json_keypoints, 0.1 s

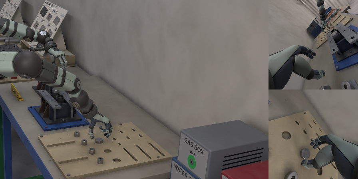R 553 -410 894, 0 0 -100, 99 -14 0, 50, tips 13 8 104, 20 70 105, 5 71 105, -8 34 55. L 634 104 1020, 7 -34 -94, -19 92 -34, 50, tips 13 -8 104, 20 -71 105, 5 -71 106, -8 -34 55. Base. Camera -308 -1729 1645, 58 75 -33, 80 -59 7
{"right": {"points": [552.8, -409.6, 1014.4, 518.4, -404.7, 894.3, 587.6, -414.4, 894.4], "thumb": [12.8, 7.9, 104.4], "index": [20.4, 70.1, 105.1], "middle": [5.1, 70.7, 105.4], "ring": [-8.1, 33.8, 55.3]}, "left": {"points": [626.1, 144.2, 1133.0, 627.6, 135.9, 1008.3, 641.0, 71.8, 1032.3], "thumb": [12.7, -8.2, 104.4], "index": [19.9, -70.5, 105.3], "middle": [5.1, -70.7, 105.5], "ring": [-8.4, -33.7, 55.4]}, "base": [0.0, 0.0, 0.000]}

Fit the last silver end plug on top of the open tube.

{"right": {"points": [553.7, -407.4, 1014.2, 519.2, -402.4, 894.1, 588.5, -412.1, 894.2], "thumb": [12.9, 7.4, 104.4], "index": [20.4, 70.3, 105.1], "middle": [5.0, 71.4, 105.4], "ring": [-8.1, 33.9, 55.1]}, "left": {"points": [626.2, 144.3, 1132.8, 627.7, 135.8, 1008.1, 641.1, 71.7, 1032.2], "thumb": [12.8, -8.0, 104.4], "index": [19.9, -70.8, 105.3], "middle": [5.1, -70.9, 105.5], "ring": [-8.4, -33.5, 54.7]}, "base": [0.2, -0.1, 0.000]}
